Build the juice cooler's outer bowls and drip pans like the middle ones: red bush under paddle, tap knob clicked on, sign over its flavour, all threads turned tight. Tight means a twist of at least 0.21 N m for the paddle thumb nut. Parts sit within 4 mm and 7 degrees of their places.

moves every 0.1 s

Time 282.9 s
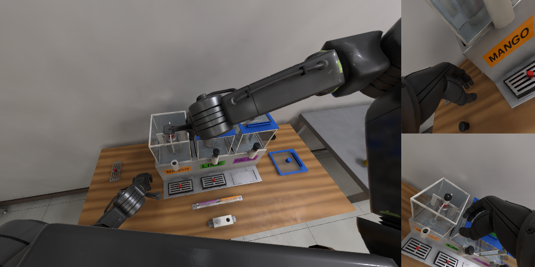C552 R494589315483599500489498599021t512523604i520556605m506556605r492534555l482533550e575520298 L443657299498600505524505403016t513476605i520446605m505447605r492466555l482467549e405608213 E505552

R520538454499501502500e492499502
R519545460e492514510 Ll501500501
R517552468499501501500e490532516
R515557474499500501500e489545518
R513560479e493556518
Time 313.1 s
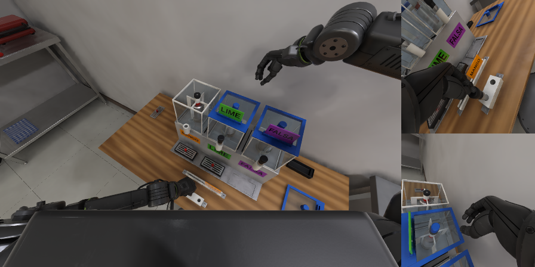C557 R551569346479598501482495598012t512527604i520552605m506552605r491534555l482533550e619530271 L489665277501600500412501452000t512458601i518465603m505460603r492467550l482467545e397606247 E500557

L497496499t503488493i499501499m500504497r500499500l501500500
L498493499501500501500t501510501i502487502m501489501r500500502l501501502
L500492498506500503500t500525503i502476502m500482501r500500504l500500504
L501495497511500506500t500526504i502479502m500481502l500500504
L501498497515500508500i500484501m500485502r500500502
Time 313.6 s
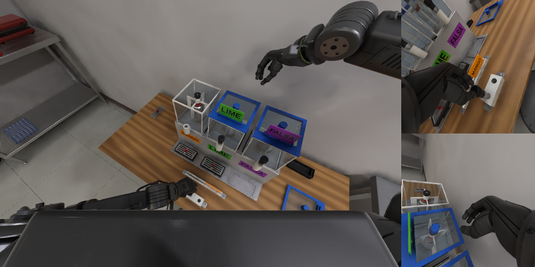C557 R551569346479598501482495598012t512527604i520552605m506552605r491534555l482533550e620530270 L488663276497600505413500452020t513476604i521443605m505444605r492467553l482467548e398606245 E500557

L501499497516500508500r500500502
L501500497516500509500t500503500i499497500m500497500l500500501
L501500497516500509500l500500501
L501500497516500509500r500499501
L501500497517500509500
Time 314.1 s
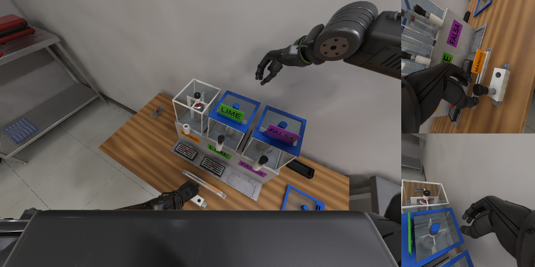C557 R551569346479598501482495598012t512527604i520552605m506552605r491534555l482533550e620530271 L488663276484595529412500452035t513484605i520437606m505437605r492467555l482467550e402610238 E500557

L500500497517500509500
L500501497517500509500e510507488
L500501497516500509500
L501501497515500508500
L501504498511500505500
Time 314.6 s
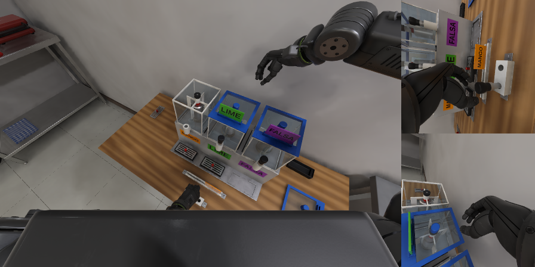C557 R551569346479598501482495598012t512527604i520552605m506552605r491534555l482533550e620530271 L488663276472582550413500452035t513484605i520437606m505437605r492466555l482467550e407614232 E500557

L500508498
L500511499
L499512499t500497500i500504500m500503500
L499511499t500494500i500506500m500505500
L499508499i500506500
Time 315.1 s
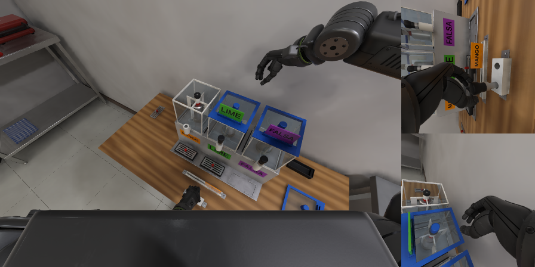C557 R551569346479598501482495598012t512527604i520552605m506552605r491534555l482533550e620530271 L488667276471579555412501452029t513482605i520440606m505439605r492466555l482467550e408614231 E500557

Lt500495500i500506500m500505500
Lt500495500i500506500m500505500
Lt500500499i500501500m500505500
Lt500500499m500505500
Lt501495499i499505499m500501500
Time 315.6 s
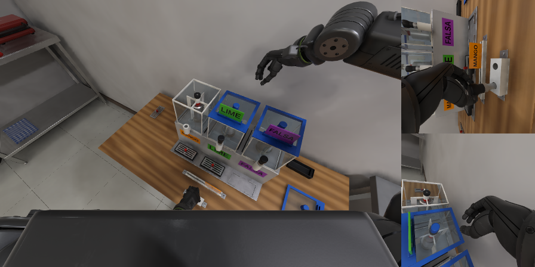C557 R551569346479598501482495598012t512527604i520552605m506552605r491534555l482533550e620530271 L488668276471579554412501452023t512480604i520444606m505446606r492466555l482467550e408615231 E500557

Lt501488498i499507498m500502499r500500499l500500499
Lt501485497i499508498m500503498r500500497l501500498
hold
Li499508498m500504498r500500498l501500498
Lt502487497i499509498r500500498l500500498
